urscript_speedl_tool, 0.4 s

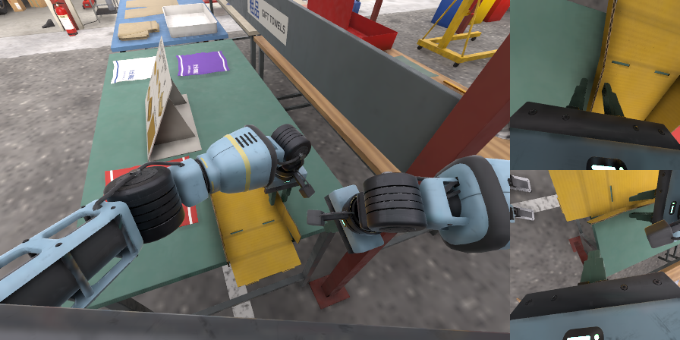R 167 465 245, -11 94 33, -31 -34 89, 0. L 67 552 380, -5 100 -1, -94 -6 -33, 29. Base. Camera 1395, 0 75 67, 100 0 0

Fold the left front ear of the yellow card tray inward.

speedl(in_tool([0.000, 0.000, 0.000, 0.00, 0.00, 0.00]), a=5) # right
rq_move(255) # right
speedl(in_tool([0.000, 0.003, -0.048, 0.01, 0.00, 0.00]), a=5) # left
rq_move(182) # left
set_base([0.000, 0.000, 0.000])
